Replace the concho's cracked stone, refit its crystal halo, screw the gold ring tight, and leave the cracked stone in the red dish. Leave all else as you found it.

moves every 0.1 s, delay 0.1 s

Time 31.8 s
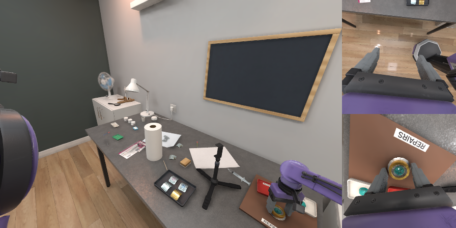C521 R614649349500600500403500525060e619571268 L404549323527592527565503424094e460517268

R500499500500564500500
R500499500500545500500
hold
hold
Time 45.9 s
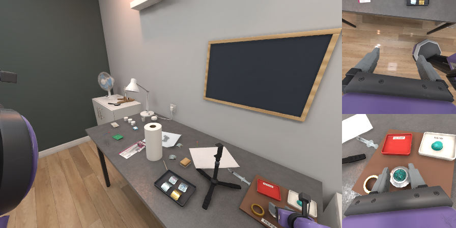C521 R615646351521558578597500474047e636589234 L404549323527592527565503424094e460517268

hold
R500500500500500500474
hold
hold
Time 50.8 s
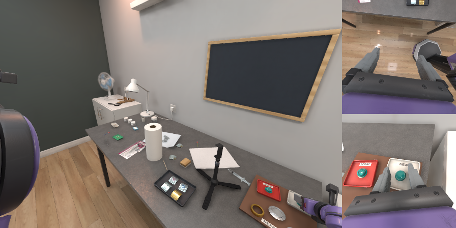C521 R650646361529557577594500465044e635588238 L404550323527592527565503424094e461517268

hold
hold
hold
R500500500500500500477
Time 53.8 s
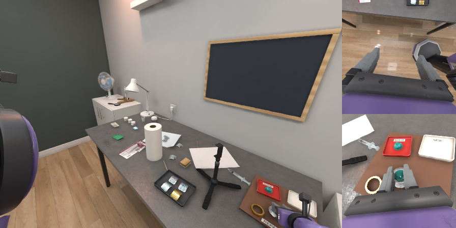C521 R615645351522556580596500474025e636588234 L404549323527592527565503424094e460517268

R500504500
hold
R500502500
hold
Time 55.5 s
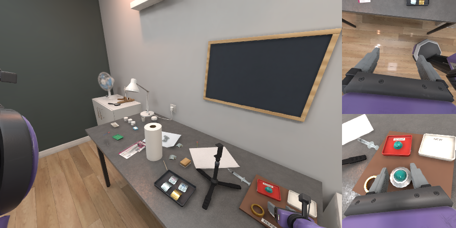C521 R615645351522556580596500474055e636588234 L404549323527592527565503424094e460517268

R504492467498502501500
R505498456498502501500
R505501455498502500500
R505503461498502500500
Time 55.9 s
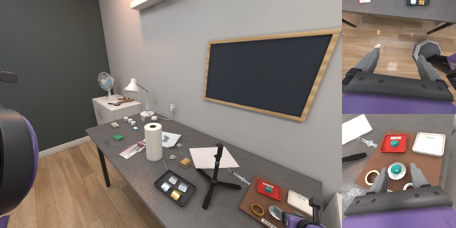C521 R616642341523558578596500472055e637587225 L404549323527592527565503424094e460517268

R503503473
hold
hold
hold
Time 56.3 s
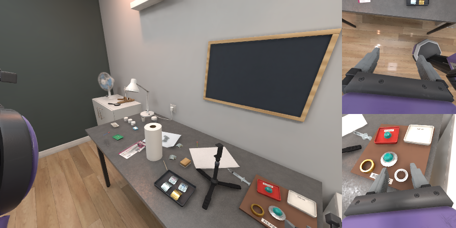C521 R618643330524559577596500470055e637586215 L404549323527592527565503424094e460517268

R500500500
hold
R501504502
R502513505
R502519507
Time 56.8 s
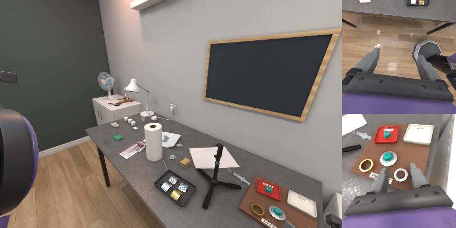C521 R618643331524560577595500470055e637586215 L404549323527592527565503424094e460517268

R502520506
R501514504
R501507501
R500502500
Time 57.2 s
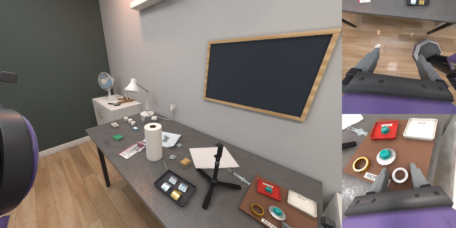C521 R619650333524560577595500470055e637587219 L404549323527592527565503424094e460517268

hold
hold
R500500500500500500481
hold
hold
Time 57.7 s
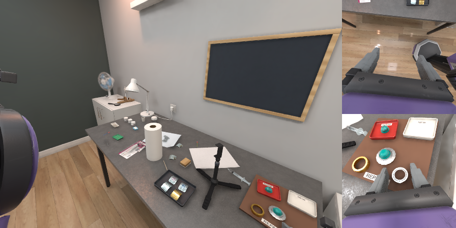C521 R619650333524560577595500470050e637587219 L404549323527592527565503424094e460517268

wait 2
R500496500500500500495
R500491501
R499480505
R498474513
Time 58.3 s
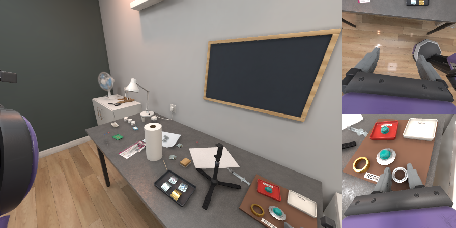C521 R619649333524560577595500470040e637587218 L404549323527592527565503424094e460517268

R495479529500499500500
R492489543500497500500
R492498545500497500500e497505542
R493501537
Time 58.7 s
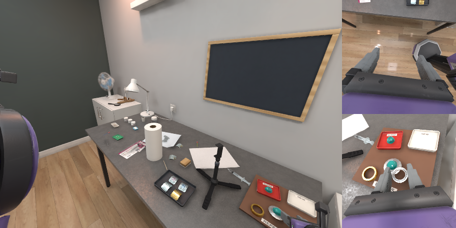C521 R617642341523560577596500471040e638586225 L404549323527592527565503424094e461517268

R496501521
R498500509501499500500
hold
hold
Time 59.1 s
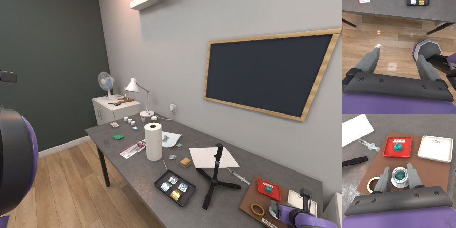C521 R615642351522560577596500473040e636587234 L404549323527592527565503424094e460517268

hold
R500503500
R500505499
R500507499
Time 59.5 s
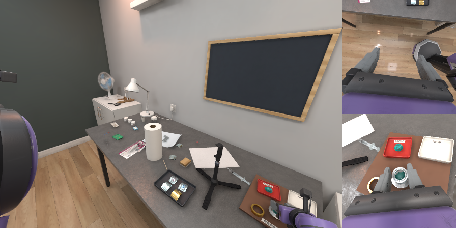C521 R615642351521559578597500474040e636587234 L404549323527592527565503424094e460517268

R500507500
R500507500
R499507500
R499505500
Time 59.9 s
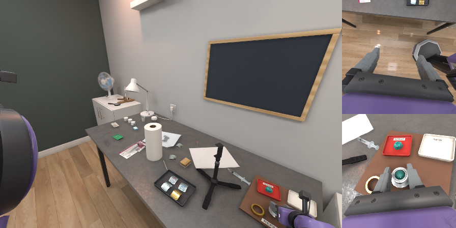C521 R615645351521559578597500474040e636588234 L404549323527592527565503424094e460517268

R500504500
R500502500
hold
hold
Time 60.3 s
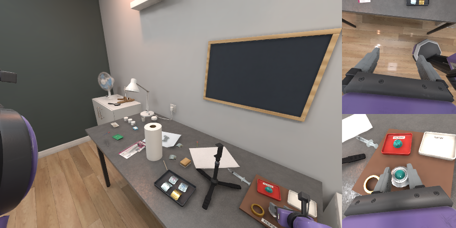C521 R615646351521559578597500474040e636588235 L404549323527592527565503424094e460517268

R500500500499500500526
hold
R500500500
hold
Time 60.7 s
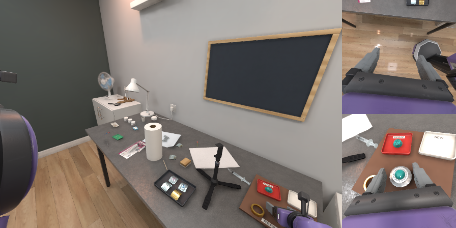C521 R615646351521560577597500474066e636588235 L404549323527592527565503424094e460517268

R500496500
R500491500
R499488500497499501500
R496489500491497501500
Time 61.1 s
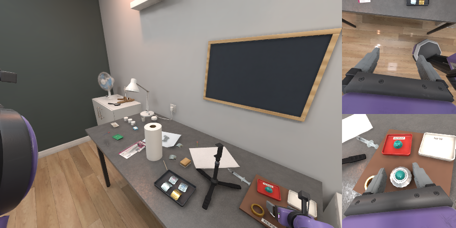C521 R615645351521560577597500474066e636588235 L404549323527592527565503424094e460517268

R493491500486495501500
R489493500482493502500
R488495500480492502500
R486497501480492502500
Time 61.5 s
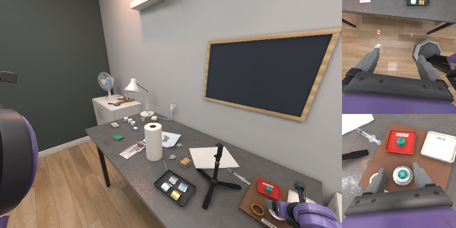C521 R613642351516572567598497480066e636585237 L404549323527592527565503424094e460517268

R485500501480492502500
R483502501480492502500
R483503500480492502500e490497529
R483503500479492502500
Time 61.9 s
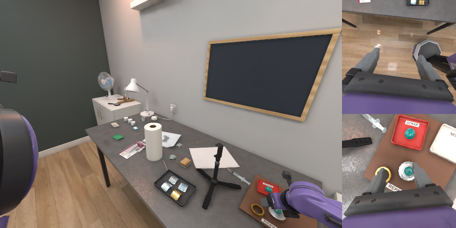C521 R607642351509587549599495491066e633582245 L404549323527592527565503424094e460517268

R483503500479492502500
R483503500480492502500
R483502500480493502500
R483502500480493502500
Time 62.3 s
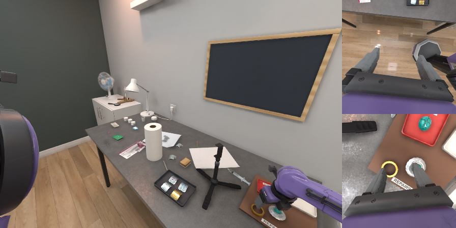C521 R601643351503596526600496502066e628581256 L404549323527592527565503424094e460517268

R484501500481493502500
R485501500483493502500
R489500500487495502500
hold
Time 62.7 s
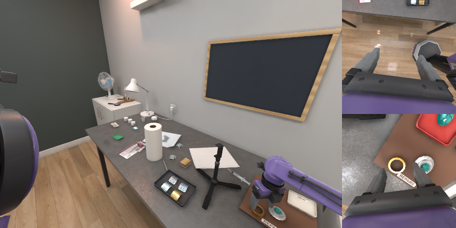C521 R596643351500600504599499511066e621579267 L404549323527592527565503424094e461517268

R498500500
R500500500
hold
hold
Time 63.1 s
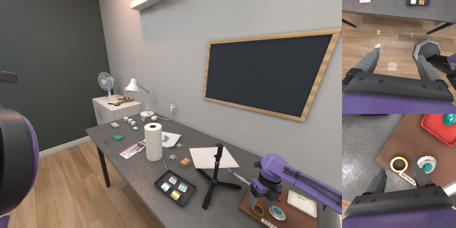C521 R595643351499600500599501512066e618579270 L404549323527592527565503424094e460517268

R500510500
R500519500
R501524500
R500521501
R500514500e500509501
